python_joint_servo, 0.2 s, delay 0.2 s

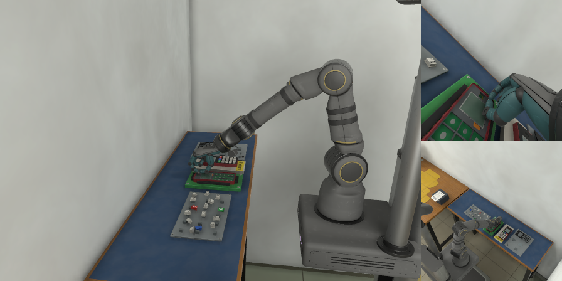R joints -9 5 -19 126 88 11 -92, 512 -33 21, 21 4 -98, 98 0 21, 0, tips 15 31 91, 15 46 93, 6 36 58. Torso joints 400. Base. Camera 277 1026 538, 17 -92 -35, -98 -18 0
arm.servo_j([-0.151, 0.088, -0.333, 2.199, 1.536, 0.187, -1.603])
arm.gripper.move(0.000)
arm.move_thumb(0.015, 0.031, 0.091)
arm.move_index(0.015, 0.046, 0.093)
arm.move_middle(0.006, 0.036, 0.058)
torso.move(0.400)
base.move(0.000, 0.000, 0.000)

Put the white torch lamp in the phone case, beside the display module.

arm.servo_j([-0.152, 0.086, -0.333, 2.201, 1.537, 0.186, -1.604])
arm.gripper.move(0.002)
arm.move_thumb(0.014, 0.027, 0.091)
arm.move_index(0.015, 0.049, 0.093)
